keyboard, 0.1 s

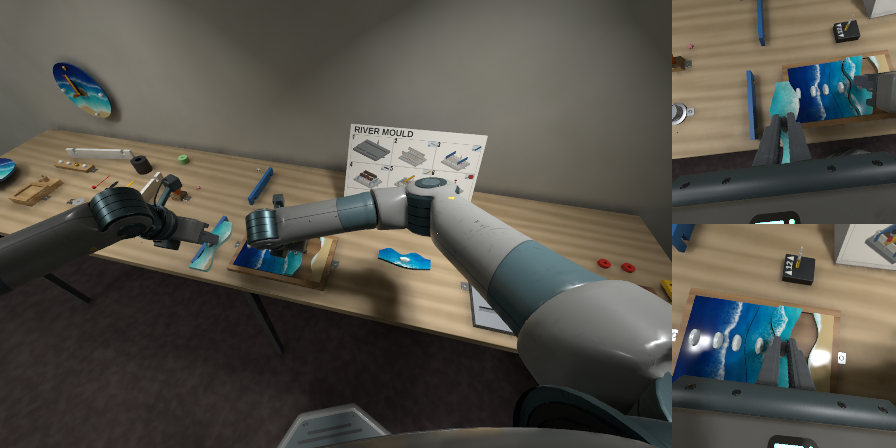R -116 649 469, 11 88 46, 97 -1 -23, 12. L -329 552 426, 10 88 47, 98 0 -22, 12. Base. Camera 700, 0 76 65, 100 0 0

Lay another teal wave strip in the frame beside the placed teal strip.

R> f2 x12 L> x12
